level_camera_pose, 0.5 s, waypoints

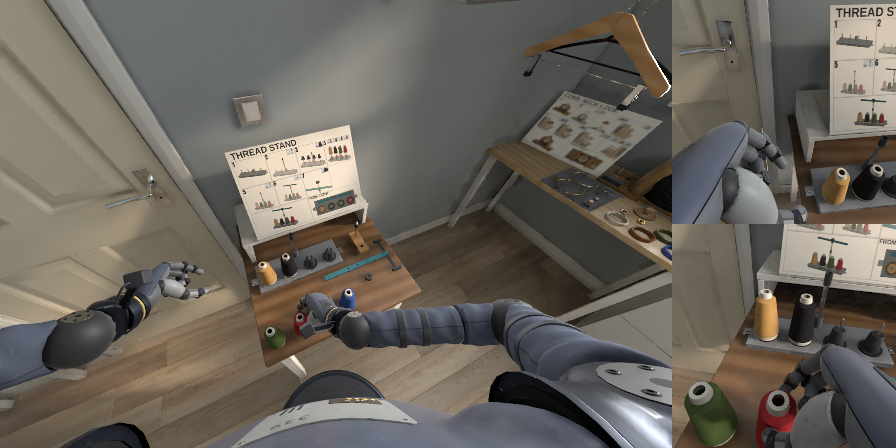R -98 669 199, -52 84 -14, -26 0 96, 22, tips 15 20 124, 16 70 125, 6 44 68, -10 41 61, -21 40 55. L -319 495 233, 47 82 34, 59 -1 -81, 27, tips 15 -18 124, 15 -76 125, 6 -43 74, -10 -40 66, -21 -40 59. Base. Camera 766, 0 77 63, 100 0 0
R475667300448584486474500596022t500500500i500500500m500500500r500500500l500500500 L420624308547582534559499419027t500500500i500500500m500500500r500500500l500500500 B500500500

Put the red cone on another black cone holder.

R482655323447584492486500599007t502519496i501483495m500500495r500501496l500501496 Lt500499500m500499499l499500499
